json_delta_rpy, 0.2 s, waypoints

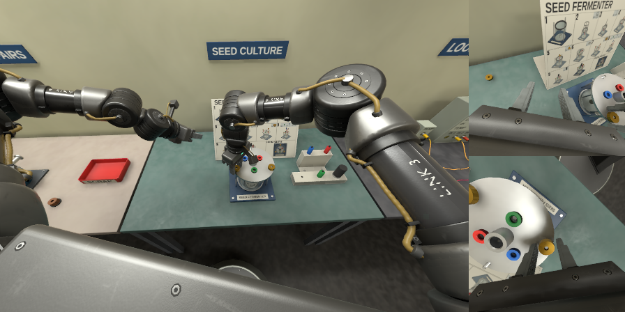R 496 84 165, 0 0 -100, -90 43 0, 37. L 577 280 245, 67 -23 -71, -33 -94 0, 49. Base. Camera 126 16 686, 63 13 -76, 20 -98 0

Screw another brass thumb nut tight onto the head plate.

{"right": {"position": {"x": 0.2, "y": 0.3, "z": 0.8}, "rotation": {"roll": 0.0, "pitch": 0.0, "yaw": 29.0}, "grip": 0.38}, "left": {"position": {"x": -0.3, "y": -0.3, "z": 0.4}}, "base": {"forward": 0.1, "left": 0.0, "turn_left": 0.0}}
